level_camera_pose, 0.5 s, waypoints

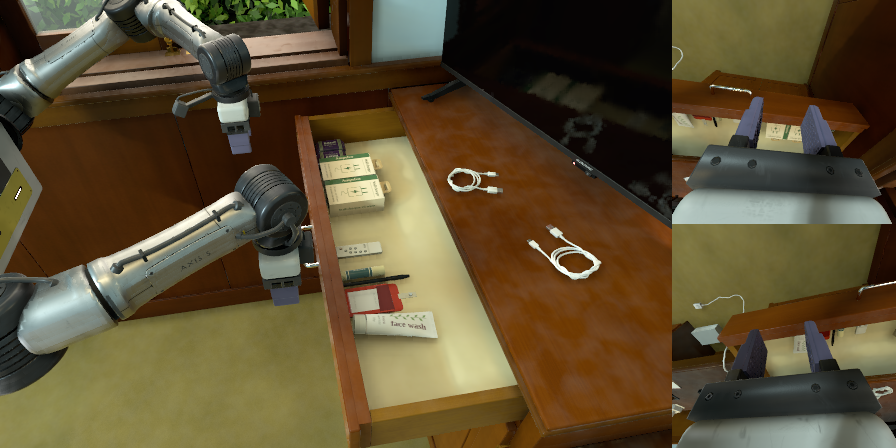R -97 580 436, -1 100 0, -13 0 99, 48. L -213 565 794, 0 100 0, -13 0 99, 48. Base. Camera 802, -2 72 69, 100 3 0
R476645359499600500487500599048 L447641449500600500487500599048 B500500500

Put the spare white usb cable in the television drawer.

R488649360500600500487500599048 L447649435500600500487500599048
